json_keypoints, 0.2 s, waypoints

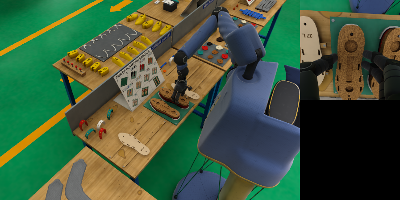R 452 -325 64, 1 0 -100, 19 98 0, 59, tips 0 -41 176, 15 40 178, -15 41 178. Base. Camera 52 930 1484, 30 -59 -74, -89 -46 0
{"arm": {"points": [451.4, -324.5, 183.6, 444.8, -363.7, 63.6, 459.5, -285.7, 63.6], "thumb": [0.0, -41.5, 176.0], "index": [15.2, 40.2, 177.6], "middle": [-15.2, 40.6, 177.8]}, "base": [0.0, 0.0, 0.000]}

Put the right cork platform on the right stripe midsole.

{"arm": {"points": [452.2, -325.0, 158.8, 446.1, -356.5, 38.8, 458.1, -293.0, 38.9], "thumb": [0.0, -10.9, 167.1], "index": [15.2, 16.4, 172.5], "middle": [-15.2, 16.7, 171.8]}, "base": [-0.6, -0.1, 0.000]}
